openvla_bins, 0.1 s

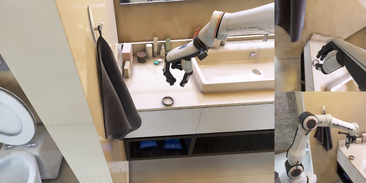R 178 -44 847, 11 76 64, -84 -28 47, 23, tips 22 44 176, 34 88 178, 9 88 178, -14 57 94, -31 56 85. Camera 1572, -4 -73 -68

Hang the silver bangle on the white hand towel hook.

131 130 145 129 127 127 43 128 128 128 128 128 128 128 128 128 128 128 128 128 128 128
